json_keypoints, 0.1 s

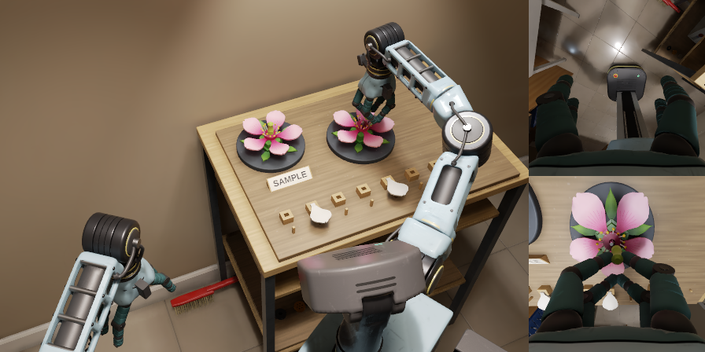R 373 -635 126, -1 0 -100, -50 -86 1, 7, tips 18 -11 130, 19 12 130, -19 5 131, -19 -5 131. L 426 108 188, 0 0 -100, 0 -100 0, 112, tips 19 66 131, 19 -66 131, -19 -66 131, -19 66 131. Base. Camera -63 353 1132, 40 -51 -76, -79 -61 -1
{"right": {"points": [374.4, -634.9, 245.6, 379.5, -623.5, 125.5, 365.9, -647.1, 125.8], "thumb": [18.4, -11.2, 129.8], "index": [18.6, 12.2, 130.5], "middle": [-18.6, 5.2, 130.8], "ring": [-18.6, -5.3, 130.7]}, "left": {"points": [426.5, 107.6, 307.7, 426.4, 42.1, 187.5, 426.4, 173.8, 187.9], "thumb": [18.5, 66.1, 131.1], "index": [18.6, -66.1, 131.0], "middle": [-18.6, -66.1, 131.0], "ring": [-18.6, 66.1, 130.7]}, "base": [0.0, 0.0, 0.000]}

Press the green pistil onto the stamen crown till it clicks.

{"right": {"points": [381.2, -633.1, 241.6, 385.7, -624.9, 121.6, 375.7, -642.2, 121.7], "thumb": [18.4, -1.1, 125.2], "index": [18.6, -5.5, 122.0], "middle": [-18.6, -13.8, 120.6], "ring": [-18.6, 13.7, 120.5]}, "left": {"points": [426.5, 107.6, 307.7, 426.3, 42.0, 187.6, 426.3, 173.7, 187.9], "thumb": [18.6, 66.1, 131.0], "ring": [-18.6, 66.2, 130.7]}, "base": [0.0, 0.3, 0.000]}
